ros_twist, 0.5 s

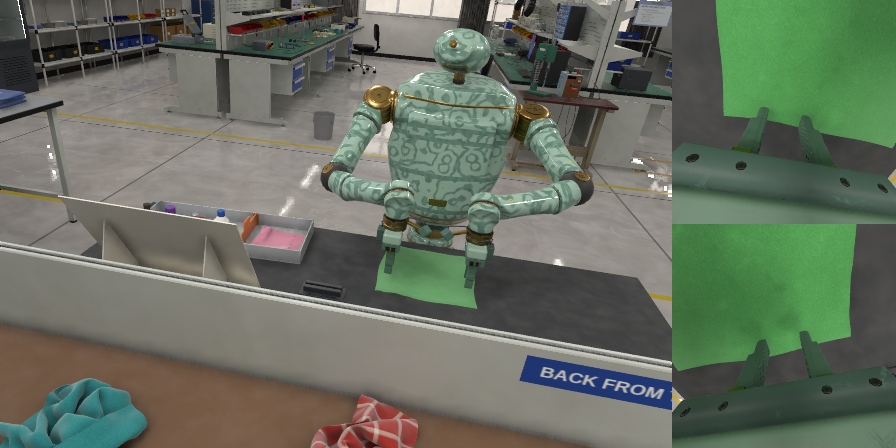R 507 -114 835, 0 0 -100, 100 -1 0, 40. L 512 104 837, 0 0 -100, -100 1 0, 40. Base. Camera 1670 -57 1531, -88 -17 -45, -22 97 7

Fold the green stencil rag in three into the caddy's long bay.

right_twist: {linear: {x: 0.000, y: -0.001, z: -0.048}, angular: {x: 0.00, y: 0.00, z: 0.00}}
right_gripper: {position: 0.040}
left_twist: {linear: {x: 0.002, y: -0.002, z: -0.048}, angular: {x: 0.00, y: 0.00, z: 0.00}}
left_gripper: {position: 0.040}
cmd_vel: {linear: {x: 0.000, y: 0.000}, angular: {z: 0.000}}
